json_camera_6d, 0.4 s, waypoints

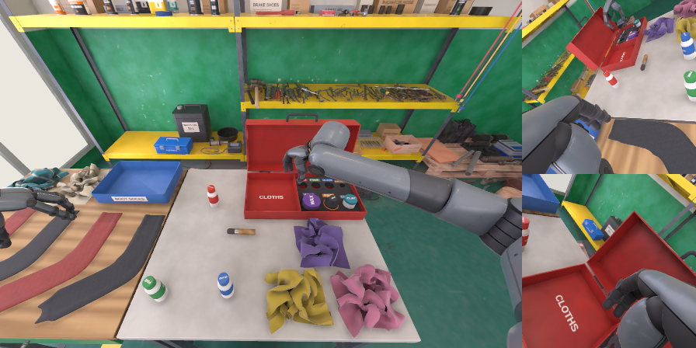R 115 0 678, 0 74 67, -43 -60 67, 52, tips 17 13 123, 27 81 125, 6 81 125, -13 40 67. L -530 127 465, -1 74 67, -72 46 -52, 96, tips 17 13 122, 29 -106 123, 6 -107 125, -18 -107 121. Base. Head 0 42. Camera 1461, 0 -74 -67
{"right": {"position": [0.115, 0.000, 0.678], "rotation": [-0.903, 0.288, -0.317, -0.429, -0.605, 0.671], "gripper": 0.052, "thumb": [0.017, 0.013, 0.123], "index": [0.027, 0.081, 0.125], "middle": [0.006, 0.081, 0.125], "ring": [-0.013, 0.040, 0.067]}, "left": {"position": [-0.530, 0.127, 0.465], "rotation": [0.693, 0.490, -0.529, -0.720, 0.457, -0.521], "gripper": 0.096, "thumb": [0.017, 0.013, 0.122], "index": [0.029, -0.106, 0.123], "middle": [0.006, -0.107, 0.125], "ring": [-0.018, -0.107, 0.121]}, "base": [0.000, 0.000, 0.000], "head": [0.001, 0.734]}

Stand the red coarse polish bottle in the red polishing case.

{"right": {"position": [-0.048, -0.006, 0.676], "rotation": [-0.895, 0.301, -0.330, -0.446, -0.602, 0.662], "gripper": 0.052, "thumb": [0.017, 0.012, 0.123], "index": [0.026, 0.081, 0.125], "middle": [0.006, 0.081, 0.125], "ring": [-0.013, 0.040, 0.067]}, "left": {"position": [-0.530, 0.127, 0.465], "rotation": [0.693, 0.489, -0.529, -0.721, 0.458, -0.521], "gripper": 0.096, "thumb": [0.017, 0.013, 0.122], "index": [0.029, -0.106, 0.123], "middle": [0.006, -0.107, 0.125], "ring": [-0.018, -0.107, 0.121]}, "base": [0.000, 0.000, 0.000], "head": [-0.001, 0.734]}
